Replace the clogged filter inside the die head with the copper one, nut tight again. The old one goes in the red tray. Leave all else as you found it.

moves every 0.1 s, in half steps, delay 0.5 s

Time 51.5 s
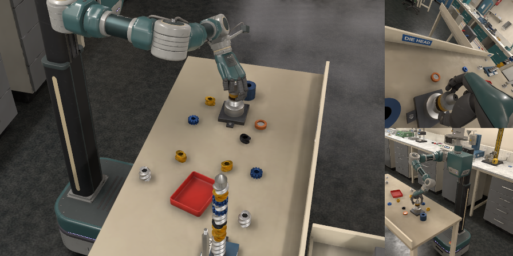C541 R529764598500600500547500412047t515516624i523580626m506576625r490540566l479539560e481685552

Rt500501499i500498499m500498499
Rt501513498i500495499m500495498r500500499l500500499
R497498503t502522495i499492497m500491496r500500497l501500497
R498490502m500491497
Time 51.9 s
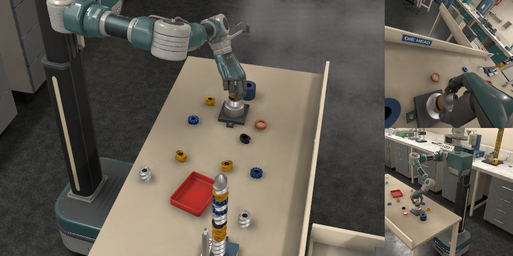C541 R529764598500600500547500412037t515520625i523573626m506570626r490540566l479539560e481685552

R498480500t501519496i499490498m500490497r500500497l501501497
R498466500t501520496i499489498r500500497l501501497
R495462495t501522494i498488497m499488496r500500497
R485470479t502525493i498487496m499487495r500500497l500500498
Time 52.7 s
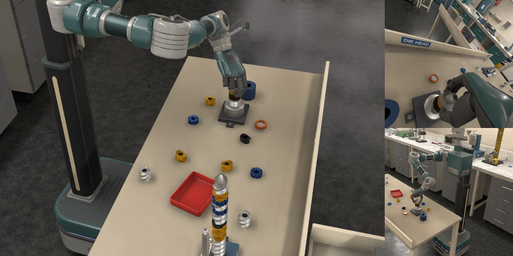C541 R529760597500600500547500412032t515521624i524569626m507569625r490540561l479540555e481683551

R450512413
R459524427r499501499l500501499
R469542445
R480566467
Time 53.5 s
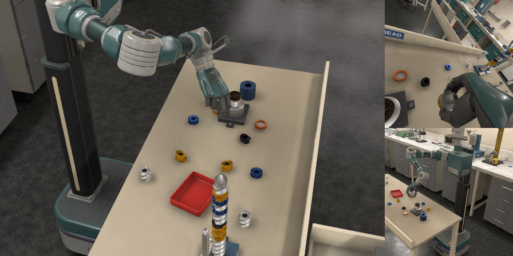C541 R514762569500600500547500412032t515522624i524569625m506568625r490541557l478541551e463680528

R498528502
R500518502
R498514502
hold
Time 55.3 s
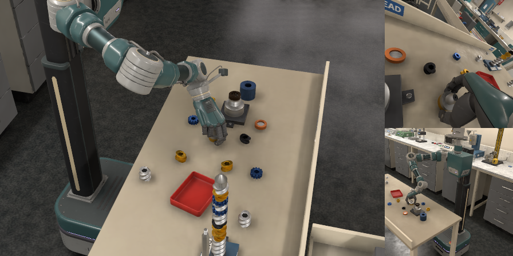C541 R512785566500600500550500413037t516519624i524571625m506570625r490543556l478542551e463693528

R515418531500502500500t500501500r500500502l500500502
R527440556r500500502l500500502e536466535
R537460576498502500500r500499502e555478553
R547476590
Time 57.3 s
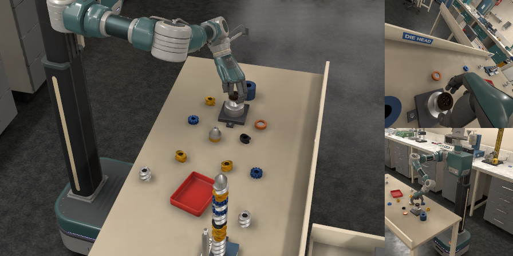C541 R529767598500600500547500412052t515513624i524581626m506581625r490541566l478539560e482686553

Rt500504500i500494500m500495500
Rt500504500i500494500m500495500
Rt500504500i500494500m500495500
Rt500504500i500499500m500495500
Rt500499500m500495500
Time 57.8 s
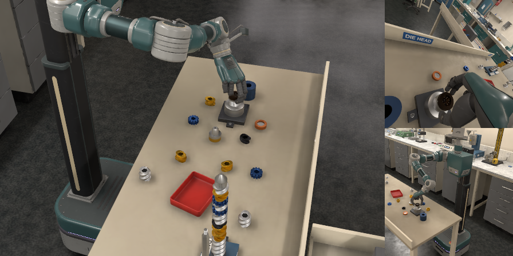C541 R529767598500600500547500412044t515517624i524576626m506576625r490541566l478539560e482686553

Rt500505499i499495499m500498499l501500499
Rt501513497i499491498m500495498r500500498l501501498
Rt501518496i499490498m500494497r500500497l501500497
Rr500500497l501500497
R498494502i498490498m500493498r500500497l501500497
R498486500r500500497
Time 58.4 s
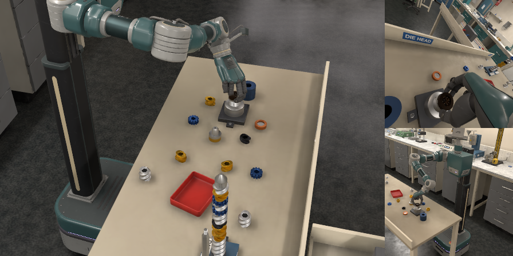C541 R529767598500600500547500412036t515520625i524572626m506570626r490541566l478539560e482686553

R498472498t502516497r500500497l500500498
R497460497r500500497l500500498
R493460485499504496500
R484470467500508490500t502518496i499489498m500492498r500501497l500501498
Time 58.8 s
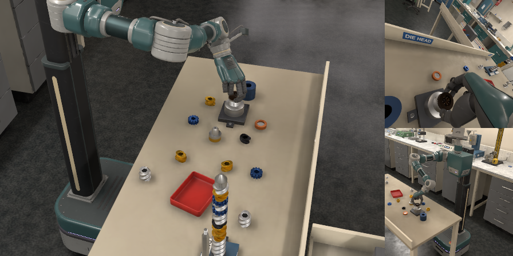C541 R529767598500600500547500412033t515522624i524570626m506570625r490540563l479539557e482686553

R474482440498512484500t502521495i499488497m500491497
R467488417497518478500t502523494i499487497
R462494404497520476500m500490497r499501499l500501499
R462498402496520474500
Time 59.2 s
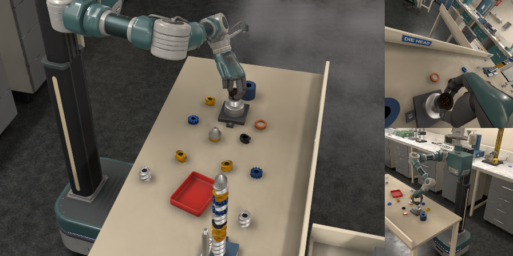C541 R529762597500600500547500412033t515522624i524570626m506569625r490540560l479539554e481684551

R462502402497518476500r499501499l500501499
R462504402495518477500
R464508402496520482500
R464512402496522491500
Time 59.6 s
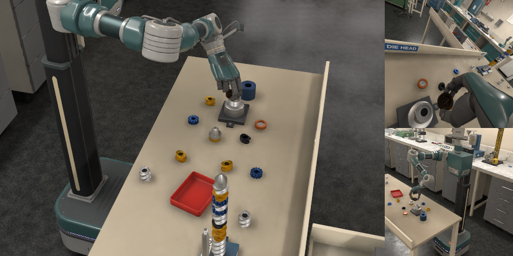C541 R525757586511599498540494408032t515522624i524570626m506569625r490541557l479540552e475680542

R466514403497522497500
R466516403498520498500
R466518403496520501500
R466520403496520501500
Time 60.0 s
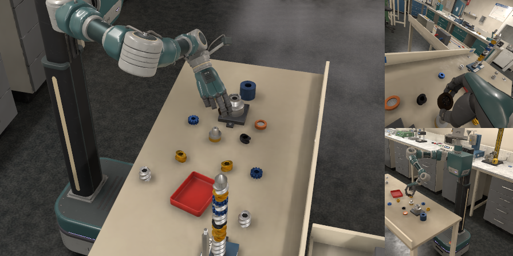C541 R518758564528596493525486404032t515522624i525570626m506569625r490542556l478541551e462681527

R468522403498522500500
R468520403498522500500
R469518407496520501500e451502480
R468518413496518501500e455500483
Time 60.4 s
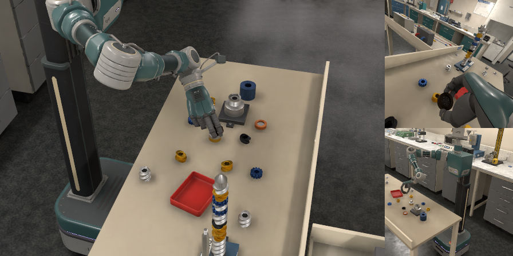C541 R511761543531594487510484402032t515522624i525570626m506569625r490542556l478541551e449682517

R474514428498514498500e469502490
R480510449498510498500
R489504470498506500500
hold
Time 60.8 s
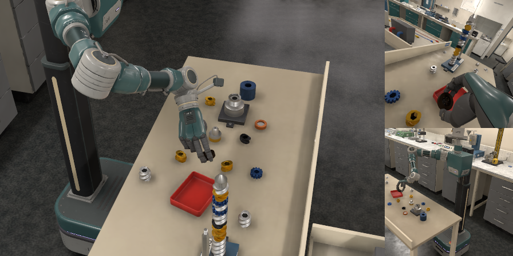C541 R504765522528594481495482402032t515522624i525570626m506569625r490542556l478541551e437684511

R500498500500502500500
Rt503523493i497487496m500491496r500501500
hold
R497504505
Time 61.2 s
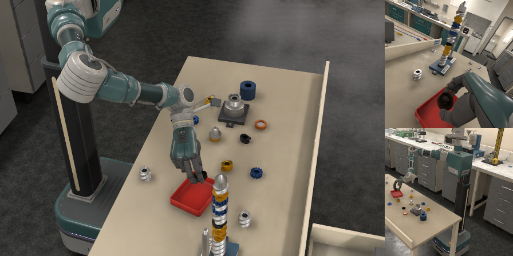C541 R498769507526594477485481403032t515522624i525570626m506569625r490542556l478541551e430684509

R494518510
R492534510
R494546510
R495544507
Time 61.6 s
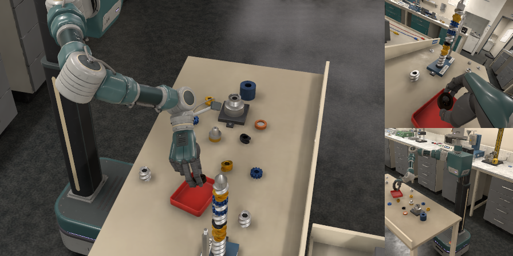C541 R498769505525594477483480403032t515522624i525570626m506569625r490542556l478541551e430684509

R497534505
R498522502
R498516502
R498508502
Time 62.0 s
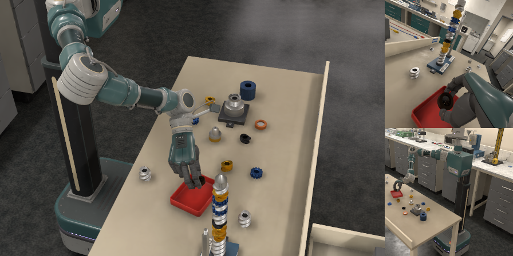C541 R497773506525594477483480403032t515522624i524570625m506569625r490543556l478541551e431686509

R498502502
hold
hold
R498498502500496500500t501512498i499493499m500495499
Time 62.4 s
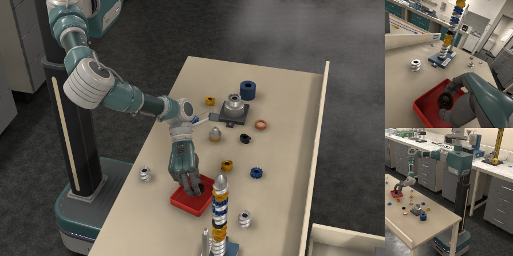C541 R497781507525594477483480403032t515522624i524570625m506569625r490543556l478541551e434690510

R498498502500492500500t499500500i500499500m500499500
Rt500499500i500501500m500501500
Rt500499500i500501500m500502500
Rt500498500i500502500m500502500
R498496502t500497500i500502500m500503500
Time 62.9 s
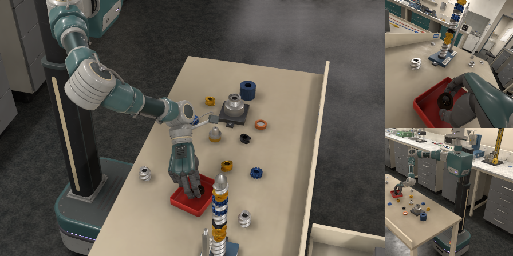C541 R497782506525594477483480403032t516522624i524570626m506569625r490543556l478541551e434691511

R498480502t500492500i500508500m500508500r500499502l500500502
R500458502500502500500r500498506l500499503
R504438507500504500500t500497500i500504499r500499505l501498506
R507430515500506500500
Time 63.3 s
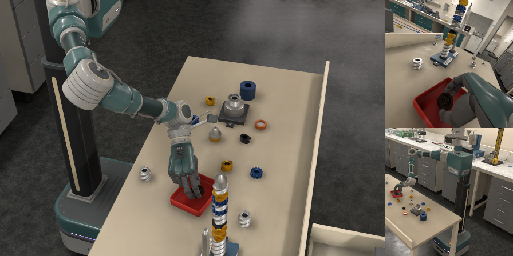C541 R497782506526594478487480403036t516520624i524572626m506570625r490543556l478541551e433690510

R520442533502502498500r500500502l500500503
R534460552502496498500r500500502l500500502
R549478573503492497500r500500502
R560484587505492497500r500500502
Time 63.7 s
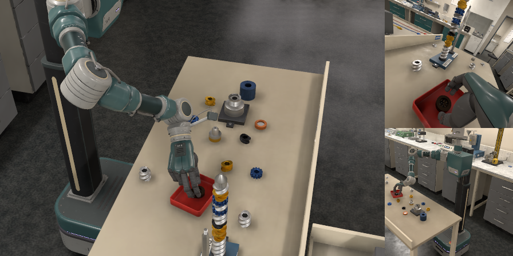C541 R497778506526594478486481403049t516514624i524578626m506578625r490542559l478541553e432689509

R564490594505492497500l501500501e577496534
R562490593505492497500e578496538
R562494593505492497500r500499501e573502543
R562500593505492497500e572508547
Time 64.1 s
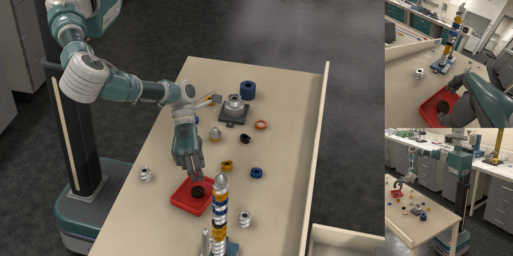C541 R501767512526594478485482403050t516514624i524579625m506579625r490541563l478540558e433685510

R564504594507492505500r500499501
R566506592507492513500
R566512592508492519500
R566516592507492521500
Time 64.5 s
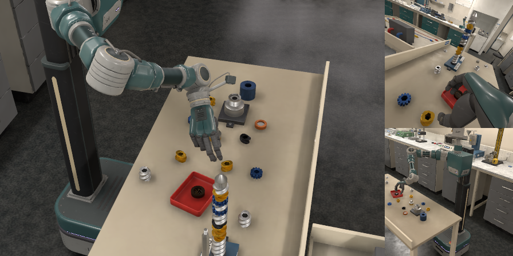C541 R514765531530594483491485402050t516514624i524579625m506579625r490541565l479539559e448684517

R565520590507492523500
R565522588507492523500
R562522585507492521500
R557520580506494519500
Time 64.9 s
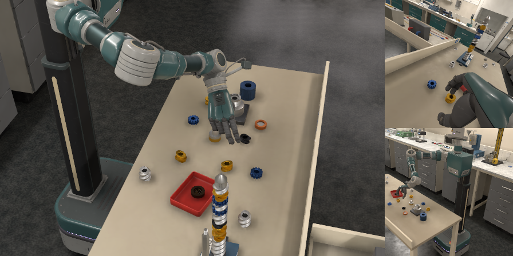C541 R528766550527596489496490401050t516514624i524579625m506579625r490540566l479539559e464686528

R542516560505496513500
R528510541504496507500
R513504520503498503500
hold
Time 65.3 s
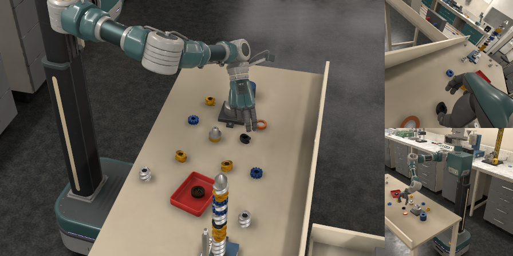C541 R541770568511599496503495400050t516514624i524579625m506579625r490540566l479539559e478690546

hold
hold
hold
R496512501t499499500i500502500m500502500
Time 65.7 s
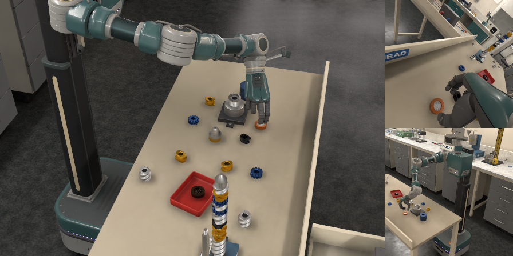C541 R550774581500600500507500400050t516514624i524579625m506579625r490540566l479539559e485695562

R494526499
R494538499
R496536501t500499500
R497532503
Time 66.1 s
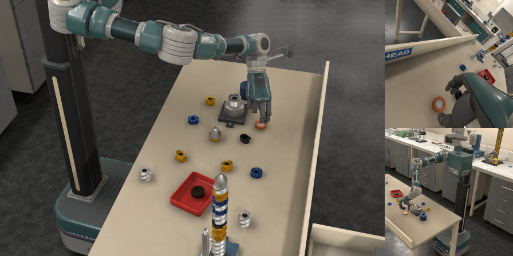C541 R551774582500600501507501400050t516514624i524579625m506579625r490540566l479539559e485695563

R498522502
R498512502
hold
hold
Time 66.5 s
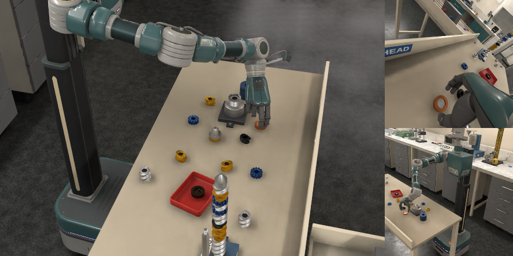C541 R550779582500600500507500400053t515513624i524581625m506581625r490540566l479539559e485698563

Rt500503500i500497500m500497500
Rt500506500i500495500m500495500
Rm500495500
Rt500504500i500495500m500495500
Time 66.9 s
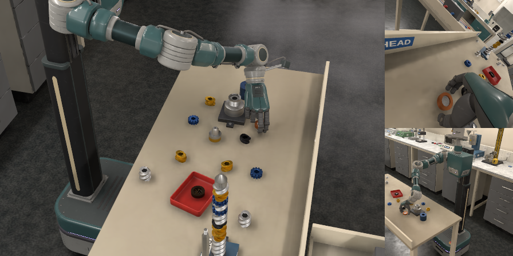C541 R550784582500600500507500400053t515512624i524581625m506581625r490540566l479539559e485701565

Rt500504500i500496500m500495500
Ri500496500m500495500
Rt500503500i500496500m500495500
Rt500504500i500496500m500495500
Rt500499500i500501500m500498500
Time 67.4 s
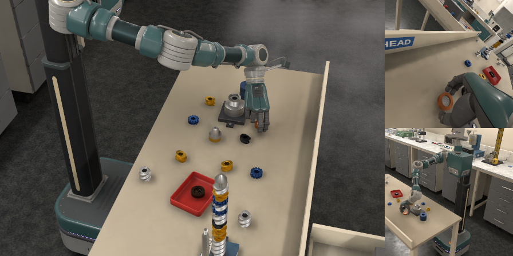C541 R550784582500600500507500400043t515518624i524576625m506576625r490540566l479539559e485701565

Rt501508499i499498500m500497499r500500499
Rt501517496i499493498m500494497r500500497l500500498
hold
R498496502t501516496i499492498m500492497r500500497l501500497
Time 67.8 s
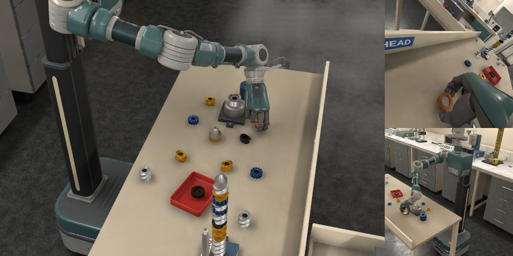C541 R550784582500600500507500400036t515520624i524572625m506570625r490540566l479539559e485701565

R498482502r500500497
R498468502t501516497i499491499m500491498l501501498
R497458503500496500500r500500497l500500498
R493452506498490500500t501518496i499490498m500491497l500500498
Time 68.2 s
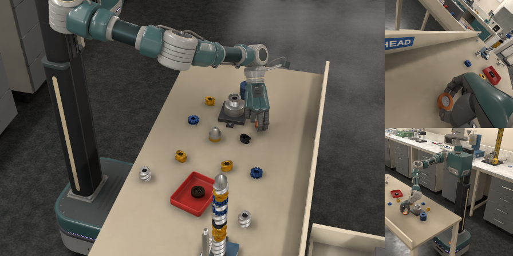C541 R550784582500600500507500400033t515522624i524571625m506569625r490540564l479539558e485701565

R488438511498484500500t501521495m500490497r500501497l500500498
R481428516500478500500t501523494i498489497m500489496l500501498
R463428529500472500500r500501498l500501498
R447436538500468500500t502522494r500501498
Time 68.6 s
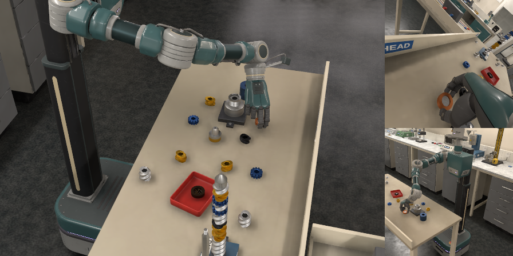C541 R550780582500600500507500400033t515522624i524571625m506569625r490540561l479540555e485699564

R433450550500468500500
R428462555500470500500r500501499l500501499
R438478551500474502500
R453488537500480502500
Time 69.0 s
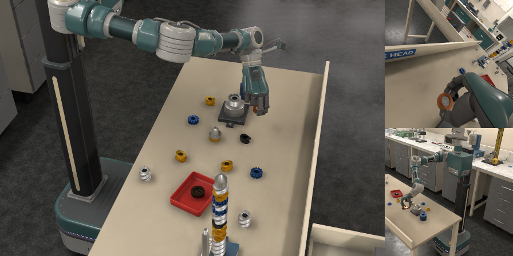C541 R547767584500600500520500402032t515522624i524570625m506569625r490541558l479540553e484691558

R470506523r499501500
R484516512
R495514507
hold
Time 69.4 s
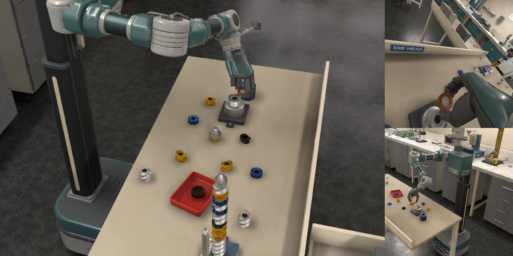C541 R534757594501600500541500409032t515522624i524570625m506569625r490542556l478541551e481682552

hold
hold
R498508500
R498518498
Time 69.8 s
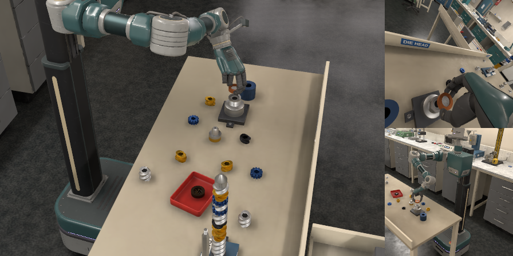C541 R528759597500600500547500412032t515522624i524570625m506569625r490542556l478542551e481681551

R498524498
R500522500
R498518502
R498514502
R498512502
